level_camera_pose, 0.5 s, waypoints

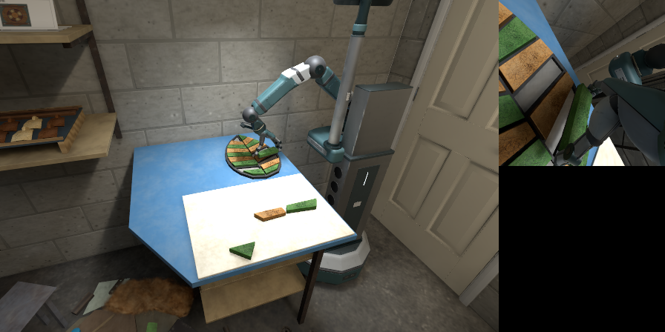R 112 649 1137, 5 97 -23, 84 8 53, 96, tips 16 -24 115, 21 117 117, 4 116 119. Base. Camera 711, 1 54 84, 100 -2 0
R528662534505597477584508553096t500500500i500500500m500500500 B500500500

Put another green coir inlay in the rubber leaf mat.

R528662534505597478584508553096t499501500i500493503m501495501 B580500500
